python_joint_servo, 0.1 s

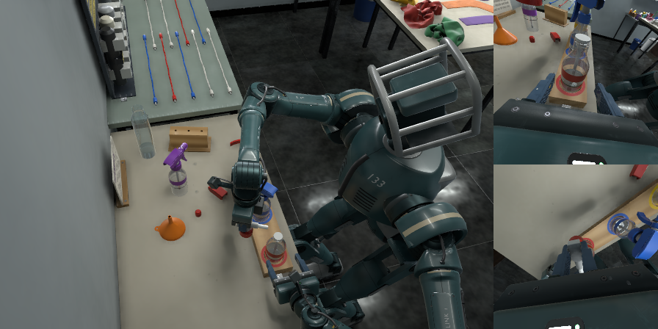R joints 108 6 -89 76 -73 97 -84, 461 34 220, 0 0 -100, -43 -90 0, 20. L joints 80 71 -102 120 -28 37 90, 360 114 94, -1 -93 -37, -100 1 -1, 76. Torso joints 273. Base. Camera 626 510 1087, -20 -60 -78, -96 27 4
right.servo_j([1.890, 0.103, -1.557, 1.320, -1.276, 1.692, -1.460])
right.gripper.move(0.020)
left.servo_j([1.402, 1.242, -1.788, 2.088, -0.488, 0.653, 1.571])
left.gripper.move(0.076)
torso.move(0.273)
base.move(0.000, 0.000, 0.000)

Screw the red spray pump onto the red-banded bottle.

right.servo_j([1.866, 0.097, -1.505, 1.383, -1.299, 1.713, -1.853])
right.gripper.move(0.000)
